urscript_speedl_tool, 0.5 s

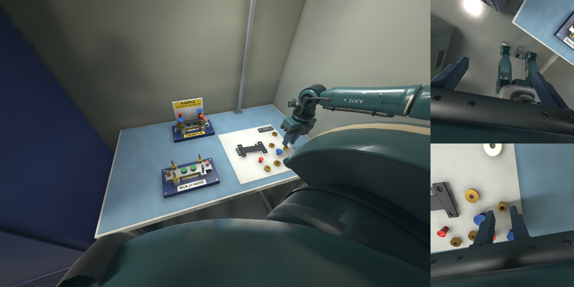R 313 431 433, 0 100 0, 95 0 30, 27. L -332 141 20, 0 100 0, 82 0 57, 110. Base. Head -34 46. Camera 478, 0 71 70, 100 0 0

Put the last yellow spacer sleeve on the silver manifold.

speedl(in_tool([0.002, 0.001, 0.057, 0.00, 0.00, 0.00]), a=5) # right
rq_move(193) # right
speedl(in_tool([0.000, 0.000, 0.000, 0.00, 0.00, 0.00]), a=5) # left
rq_move(0) # left
set_base([0.000, 0.000, 0.000])
set_head([0.00, 0.00])
